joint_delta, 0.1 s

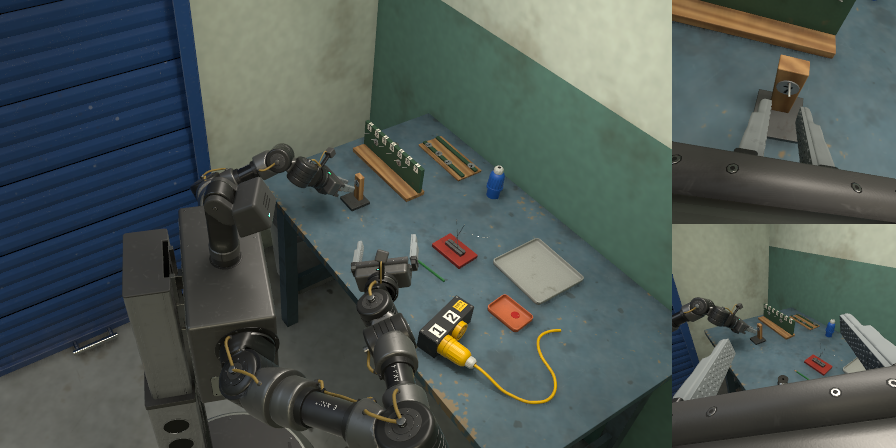R joints 125 48 -107 144 0 -21 -83, 401 -19 448, 34 94 -7, 90 -30 30, 110. L joints -16 52 34 119 -59 -46 -89, 463 596 86, 75 28 -60, 34 -94 0, 27. Torso joints 683. Base. Camera 43 -1031 1531, 17 70 -69, 98 -21 3

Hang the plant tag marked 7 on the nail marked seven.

L507487496492520496476500 B500500500
